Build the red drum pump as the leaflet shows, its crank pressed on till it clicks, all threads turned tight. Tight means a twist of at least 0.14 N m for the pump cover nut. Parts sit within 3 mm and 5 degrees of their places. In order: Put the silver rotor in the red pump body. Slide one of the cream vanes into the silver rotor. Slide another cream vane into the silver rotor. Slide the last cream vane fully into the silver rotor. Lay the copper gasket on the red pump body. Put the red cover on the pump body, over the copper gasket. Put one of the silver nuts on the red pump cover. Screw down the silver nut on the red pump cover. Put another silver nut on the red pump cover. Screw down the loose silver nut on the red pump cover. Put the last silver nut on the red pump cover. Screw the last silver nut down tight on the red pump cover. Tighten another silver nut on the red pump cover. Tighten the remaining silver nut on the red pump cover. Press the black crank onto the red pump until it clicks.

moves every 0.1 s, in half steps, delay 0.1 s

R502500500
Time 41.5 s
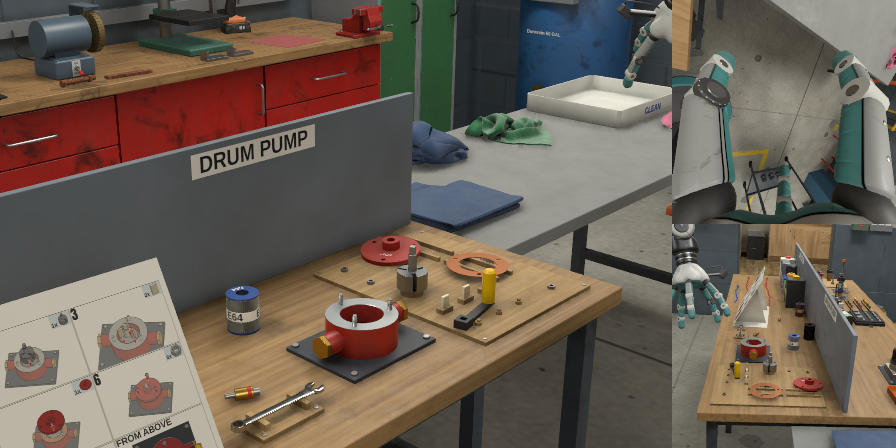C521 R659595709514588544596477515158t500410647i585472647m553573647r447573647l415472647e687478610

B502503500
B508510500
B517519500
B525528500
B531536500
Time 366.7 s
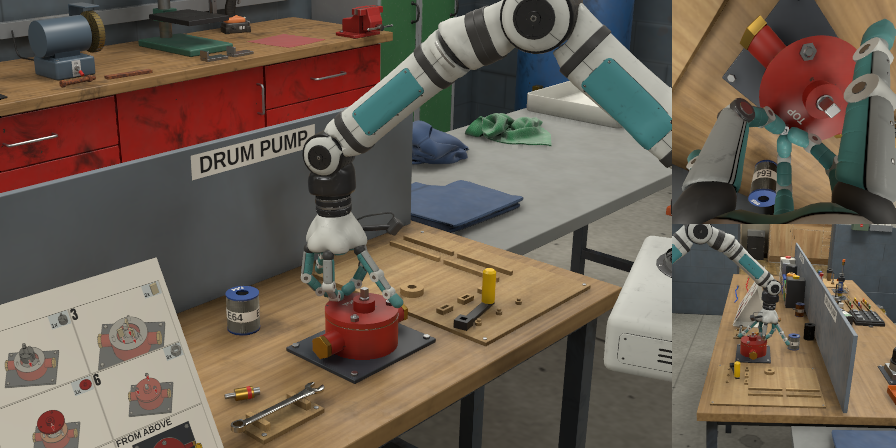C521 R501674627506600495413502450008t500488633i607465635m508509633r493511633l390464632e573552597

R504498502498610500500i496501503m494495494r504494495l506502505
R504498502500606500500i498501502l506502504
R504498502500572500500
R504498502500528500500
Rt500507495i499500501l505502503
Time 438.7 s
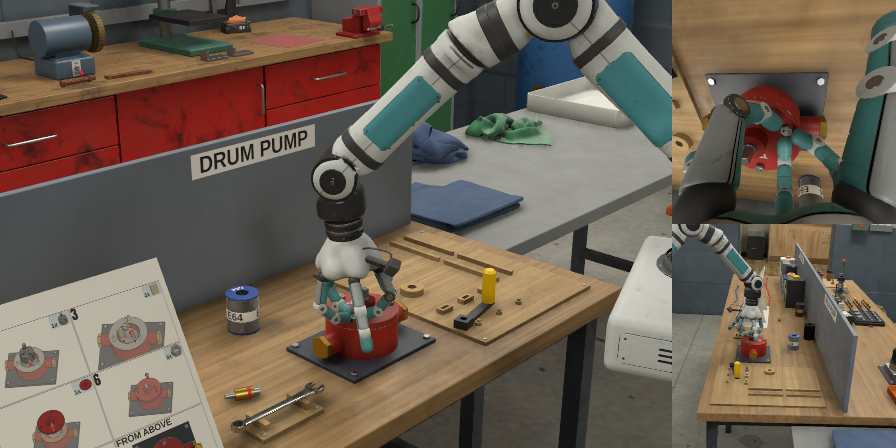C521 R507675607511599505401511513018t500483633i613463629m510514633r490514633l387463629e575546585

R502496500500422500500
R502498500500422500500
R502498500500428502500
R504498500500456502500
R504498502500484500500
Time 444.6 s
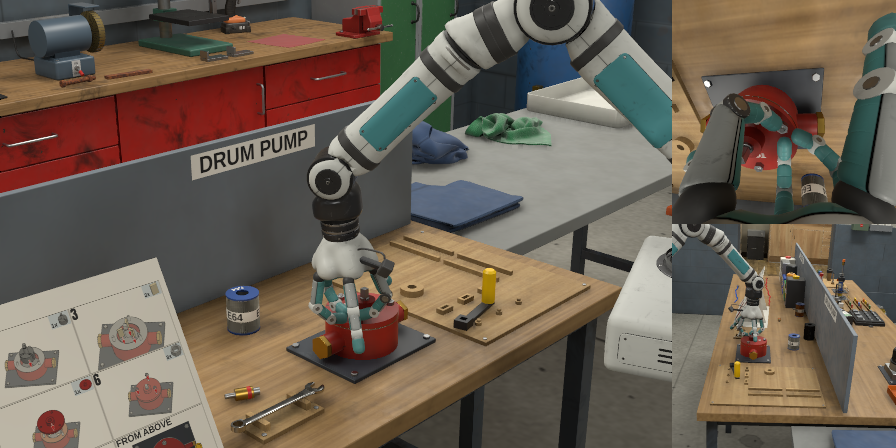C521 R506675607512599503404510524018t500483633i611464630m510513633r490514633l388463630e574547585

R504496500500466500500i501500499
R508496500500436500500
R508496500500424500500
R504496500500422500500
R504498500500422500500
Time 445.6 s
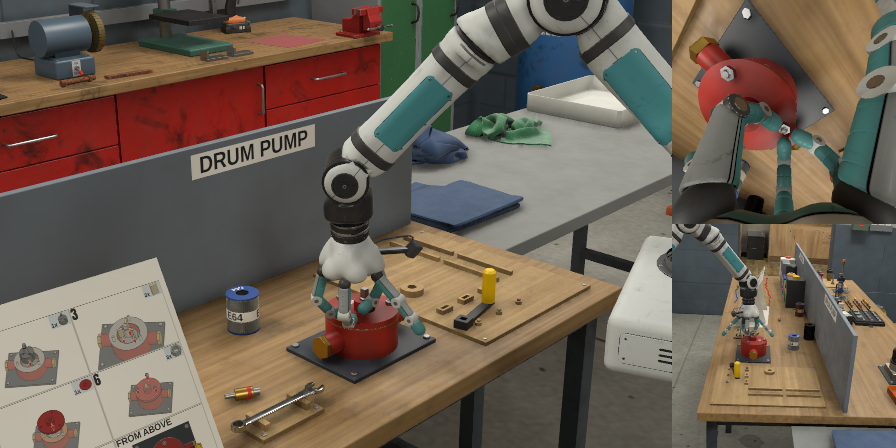C521 R507674607505599512422511438018t500483633i612463629m510513633r490514633l387463629e577543583

hold
R502502500t500502500m498499500r501498500
Rt500505500m496496500r503496500
R502502500
Rt500505500m497496500r503496500
Rt500505500m497495500r503496500
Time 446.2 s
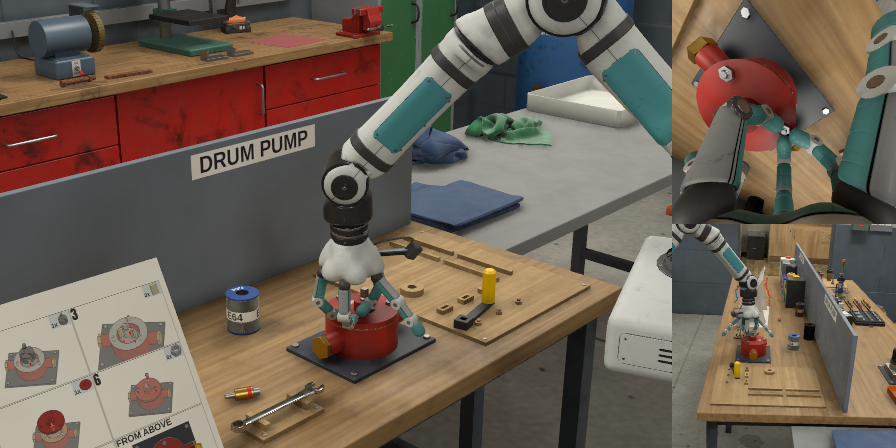C521 R507675607505599512422511439011t500486633i612463629m508511633r492511633l387463629e577544583

Rt500500499m499499499r500499499
Rt500503497i498501502m498497497r502497497l502501502
Ri497501503m498497495
R504498504t500505497i496501503m497496496r503496497l503501503
Rt500506497i496501503l503501502
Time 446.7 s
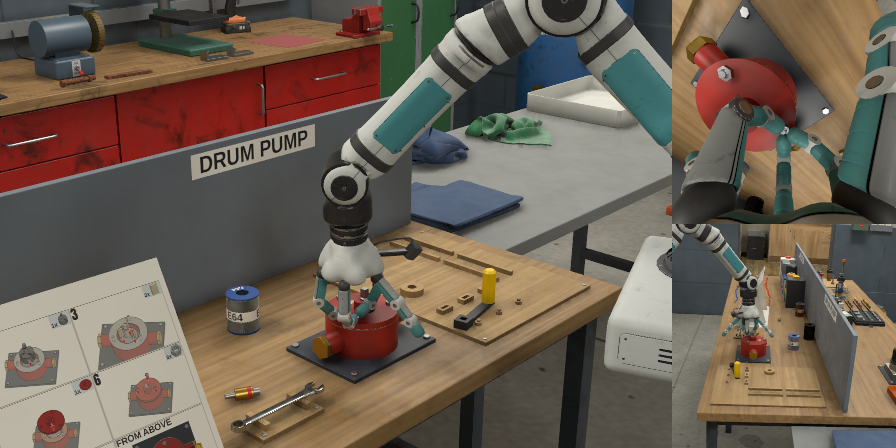C521 R506675607505599512422511439009t500487633i611464630m507510633r493510633l388464630e577544583

R504498504500502502500i497501503m496495497r504495497
R504498506500504502500t500506496i498501502m496494496r504495496l502500502
R504498506500504500500t500506495i498501502m495493495r504494495l503501503
R504500506500506500500
R504500506500518500500t500507494i498501501m494492493r504493494l502501502
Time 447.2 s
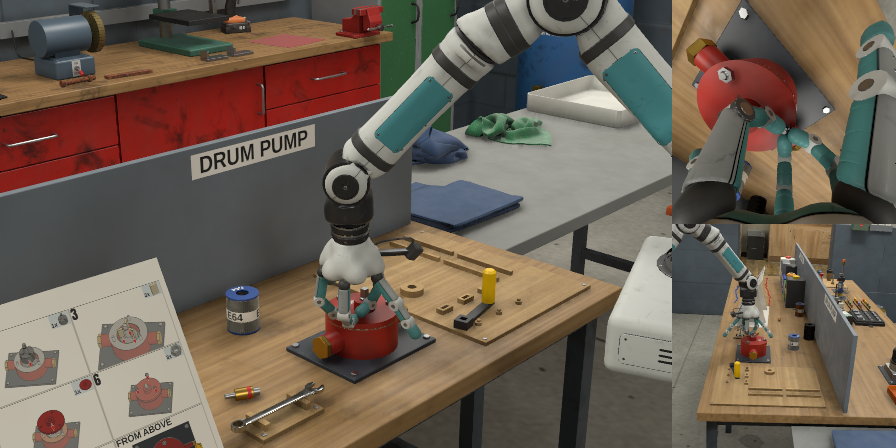C521 R507675607504599511420510441009t500488633i607465635m508510634r493511633l391465633e577544583

R504498506500528500500t500508494m493492493l500500499
R506500506500532500500
R506500506500532500500t500509493i499500501m491492492r504492494
R506500504500534500500
R506500504500534500500t500510492i498500502m489491491r504491493l497499497
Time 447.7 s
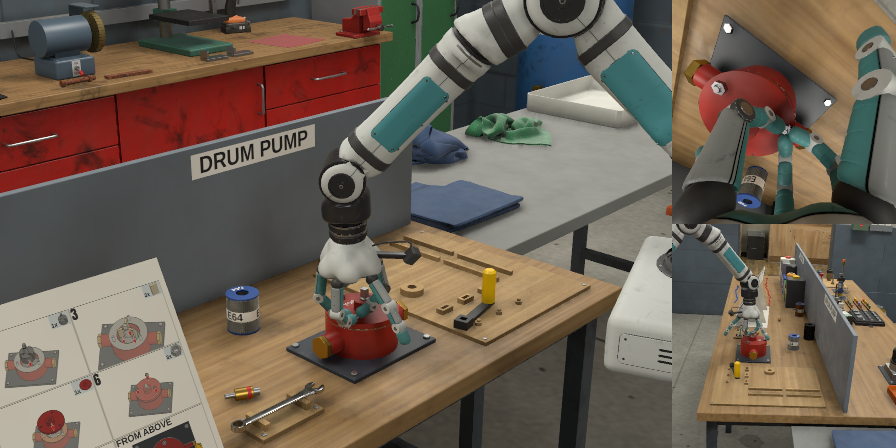C521 R507675607507599510409510461009t500488633i605466636m510510634r494511633l396466637e576544583

R506500504500534500500
R506500504500534498500t500511491m488491490r504490493
R506500504500534498500
R506500504500532500500t500512490m487491489r505489492l496499497
R506500504500532500500
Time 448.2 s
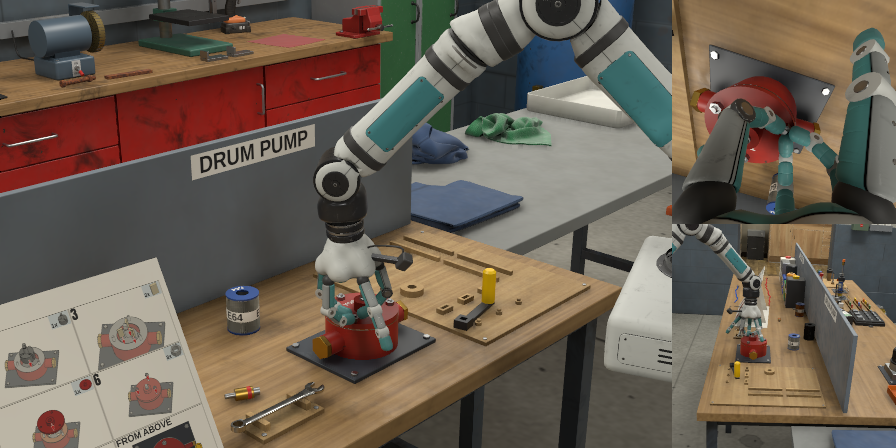C521 R507675607510599507401511491009t500489633i603466638m510509634r495511633l397467638e575545584

R506500502498534500500t501513488i499501500m486490488r504487491l497499497
R506500502498534500500
R508500502500532500500t501514487i498501501m486490487r503486490l499500499
R508500502500520500500
Rt501515486i498500502m484490486r503484489l497499498
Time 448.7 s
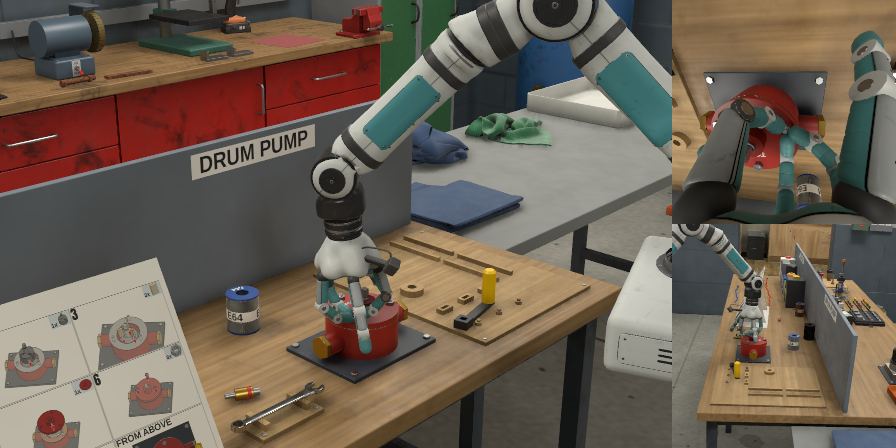C521 R507674607511599504403510521009t500489634i601467638m510509634r496512633l398467638e575546585

hold
R508500502500502498500t501516485i498501501m484489485r503483488l498499498
hold
Rt501517484m483489485r504482488
Rt501513488i499500500m487491489r505488491l498499499
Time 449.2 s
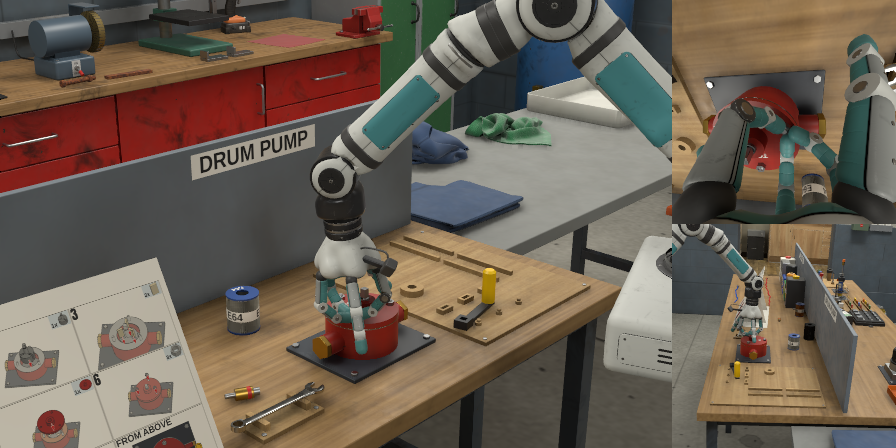C521 R507674607511599503403510524009t500489634i598468640m510509634r496513633l398467638e575546585

Rt500505496i500499500m495497496r501495497l497499498
Rt500499500m500501500r499500500
Ri501500500
Rt500498500m501501500r499501500
R504500502
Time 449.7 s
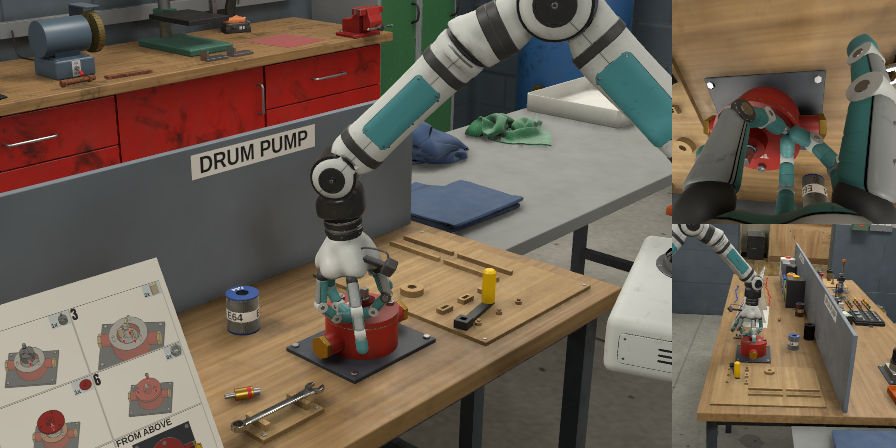C521 R507675607511599503403510524011t500488633i599468640m511510634r495513633l396466637e575546585

Rt500496500m501502499r498503500
Rt500495500i504498497m501504499r496503500l497499498
Ri509497494m500504499r496501500l494498495
Rt500498499i511496492r497499500l495498496
Rt500500499i509497493m499500500l493498494
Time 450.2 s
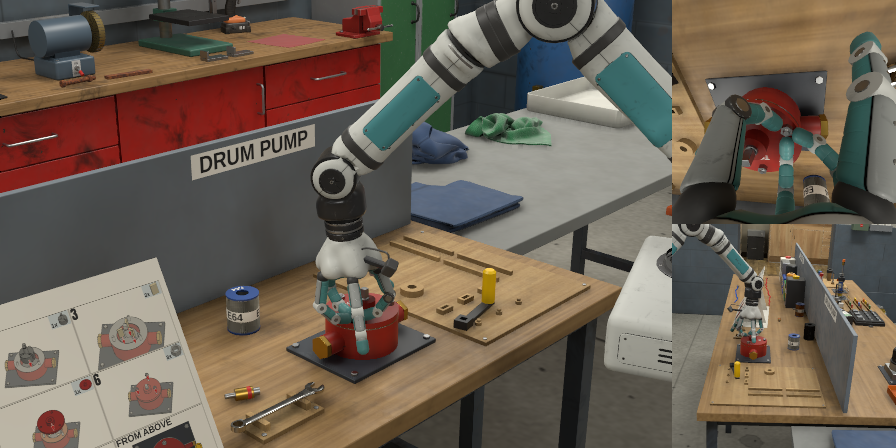C521 R507675607512599503404511524019t500483634i602467638m512513633r492516633l395466636e575546585

Ri505498495r499499500
Ri503499497m499499500l496499496
Ri503499498
Ri504499496
R502498500500494500500i503499497l497499497
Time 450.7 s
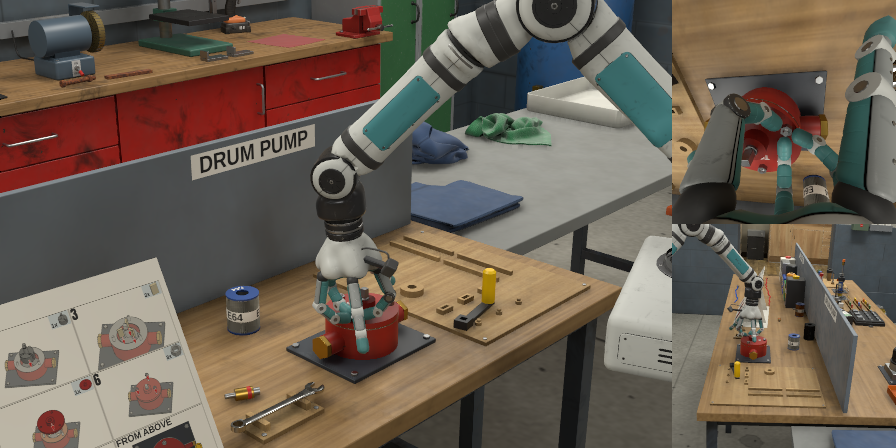C521 R507675607512599503404511524018t500483633i610464632m511514633r490514633l389464631e575546585

R502498500500466500500l498499498
R500496498500436502500
R500496498500424502500l497499497
R502496500500422500500
R502498500500422500500
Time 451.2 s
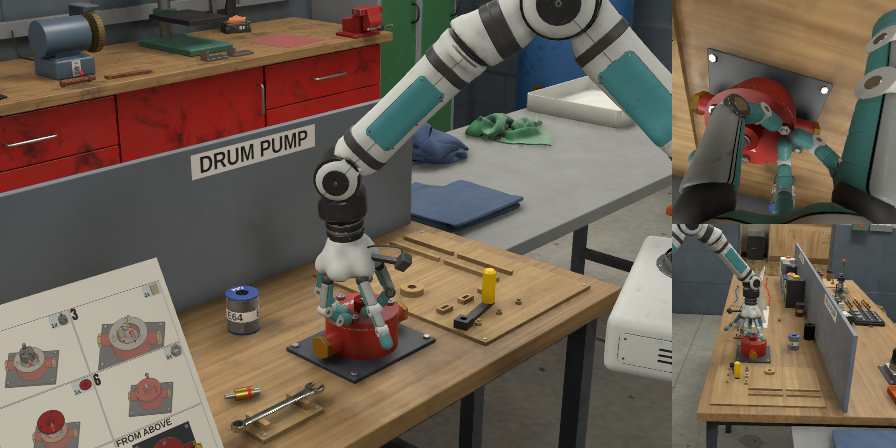C521 R507674607509599508402510484018t500483633i613463629m510513633r490514633l390464632e576545584

R502498500500428500500
R502498500500456500500
hold
R502498502500498500500
hold
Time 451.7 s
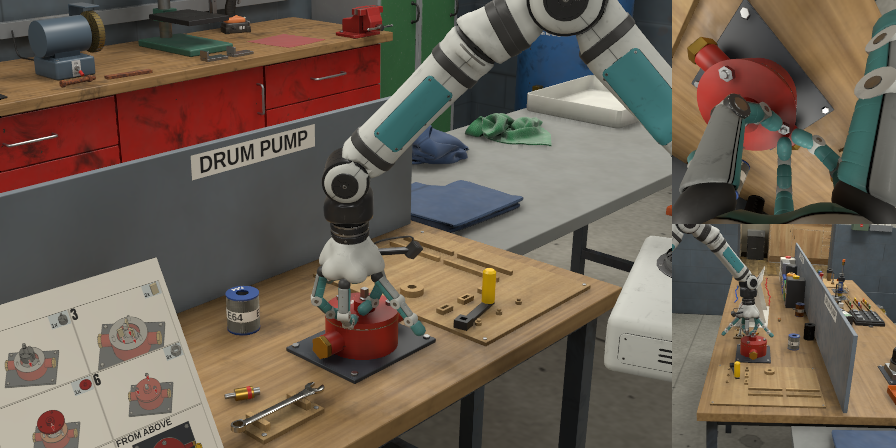C521 R507674607504599511421510439018t500483633i613463629m510513633r490514633l389464631e577543583

hold
R504500500t500502500m498499500r501498500l498499498
R504502500t500505500m496496500r503495500
hold
R502500502t500505500m497495500r503495500
Rt500505500m497495499r500499499
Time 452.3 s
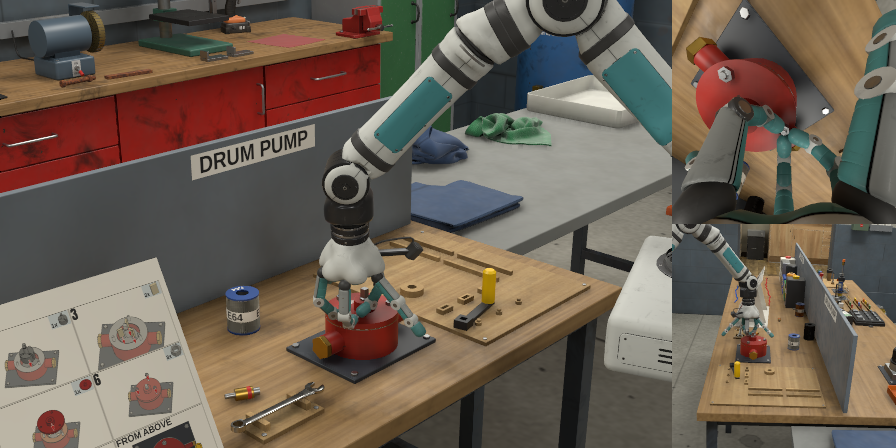C521 R507675607505599511422510439010t500487633i613463629m507511633r492511633l388463630e577544583

Rt500501500m499499499r501499499
Rt500509492i497501503m494492492r506492492l501501501
Rt500518482i494502505m489485483r511485485l504501504
R502500500t500523475i494502505m485480476r515480478l507502506
Ri494502505l508502506
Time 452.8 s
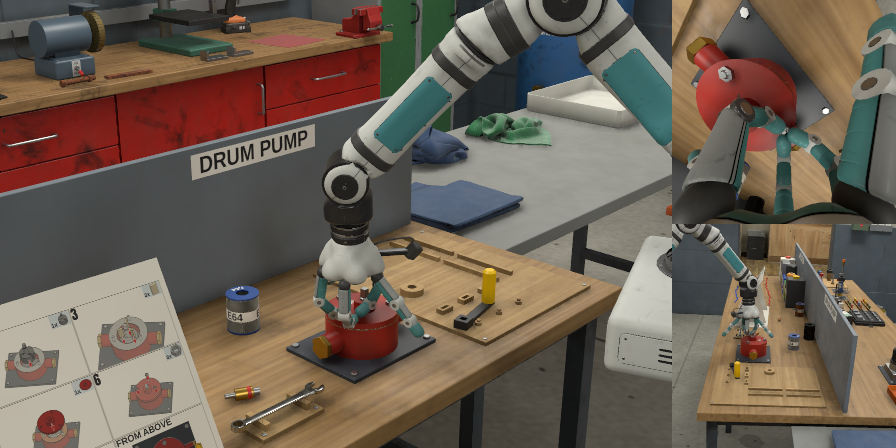C521 R507675607505599511421510439008t500488633i609464632m507510634r493510633l390464632e577544583

R500500500500502500500t500524474i494502505l506502505
R500500498500504500500i494502505l506502505
R498500498500504502500i494502504l506502504
R498500498500506502500i494502504l504501503
R498500498500516500500i494502504m484480475l502501501
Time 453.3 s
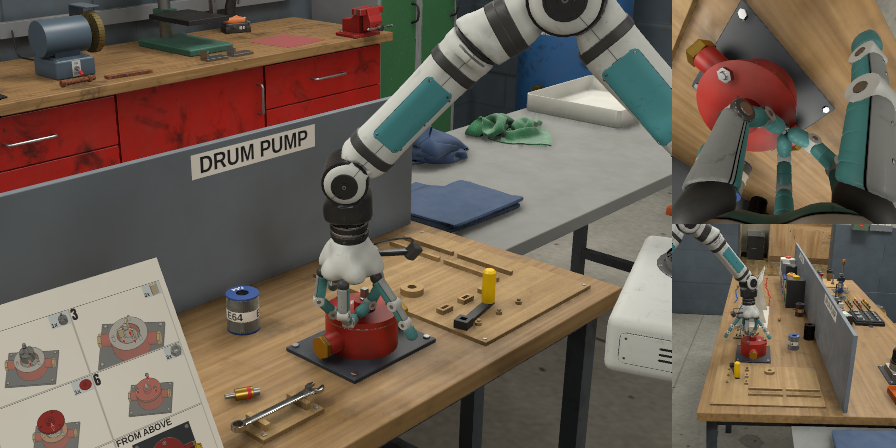C521 R506675607505599511420510442008t500488633i601467639m508509634r493510633l400467640e577544583

R498502498500526500500i493502504l503501502
R498502498500532500500t500524473l501501501
R498502498500534502500r513480478l503501502
R498502498500534502500i496501502m482481475l501501501
R498502498500534500500i496502502r511480479l499500499
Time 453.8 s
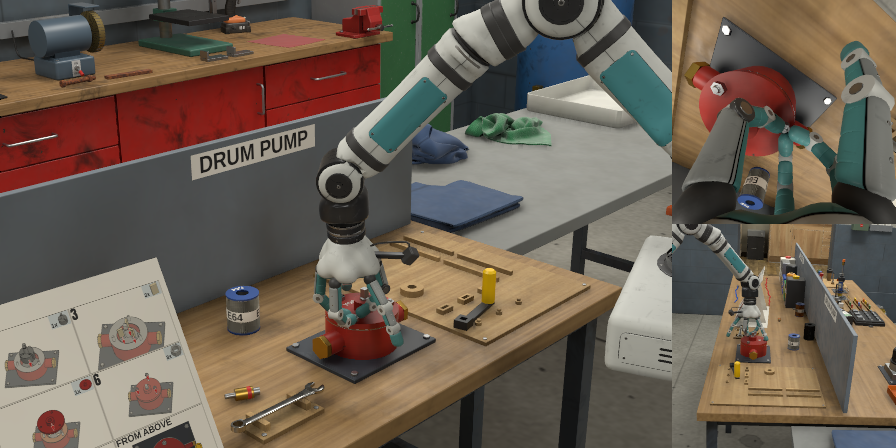C521 R506675607508599510407511464008t500488634i593469643m510508634r496510633l403468642e576545583

R498502498498534500500
R498502498498534502500
R498502498500534502500t500525471m479483475r509480480l497499498
R498502498500534502500
R498502498500536502500t501525471i499500500m478484475r507480481
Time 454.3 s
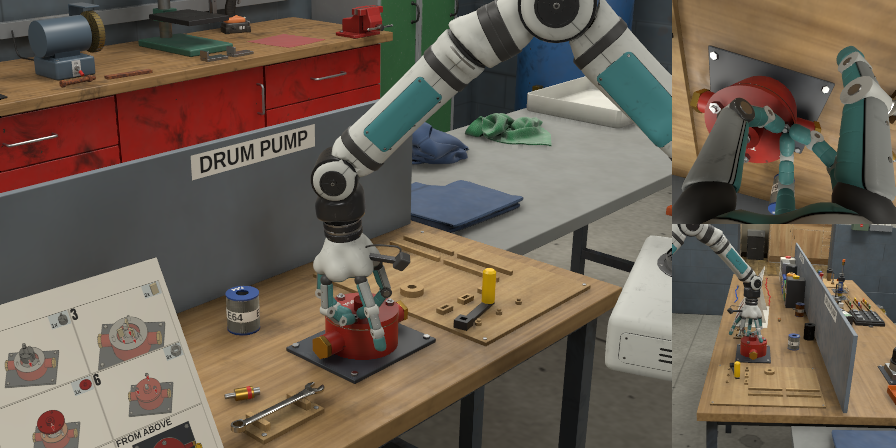C521 R506675607511599507401511493008t500487634i590471645m512507634r497510632l405469643e575546584

R498502498500536502500
R498502498500534502500
R498502498500532502500t501525471r505478481
R498502498500520500500t501525471m478485476
R496502498500508500500t501525471
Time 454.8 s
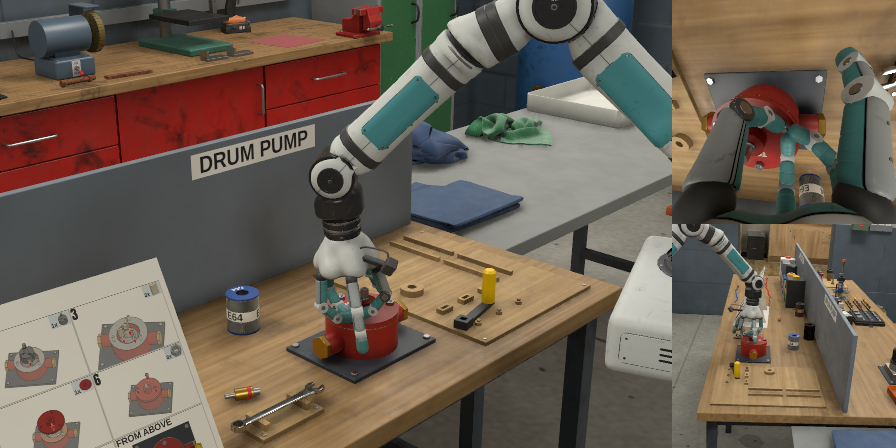C521 R506674607512599504403511522008t500487634i589471645m511507634r498511633l403469642e574547585

Rt501525470
Rt501526470r504477481
Rt501521478m485486482r506483485
Rt500508494m493496495r501493496l499500500
Rt500499500m500501500r500501500
R498502498500502502500
Rt500499500m501502500r499502500
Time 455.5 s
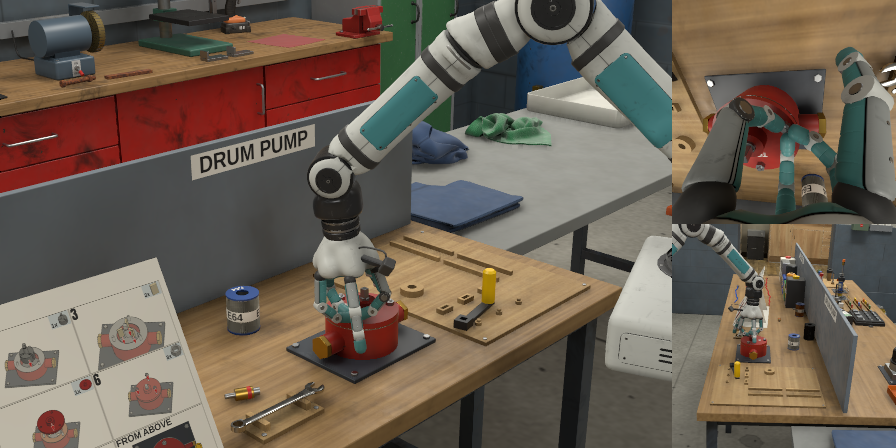C521 R506674607512599503403511523008t500487634i589471645m510507633r498511633l403469642e574547585

Rt500499500l501500501
Rt500497500i502499499m502503500r498503500l500500501
Rt500495500i509497495m501505500r495504500l495498496
Rt500496499i516495491m500505500r495502500l492497494
Rt500498499i516495490m499504500r495501500l488496490
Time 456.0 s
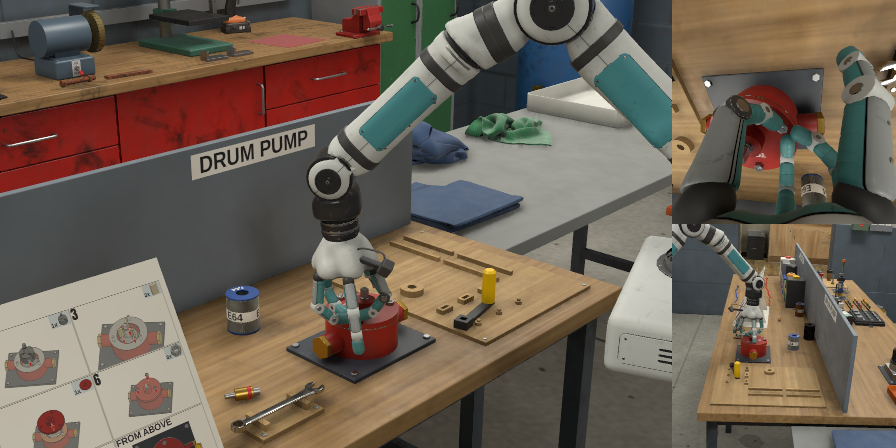C521 R506675607512599503404511524016t500483634i591470644m512510633r495514633l402468641e574547585

Rt500501499i514495490m498502499r497499500
Rt500502499i510497492l493498494
hold
Ri504499497
hold
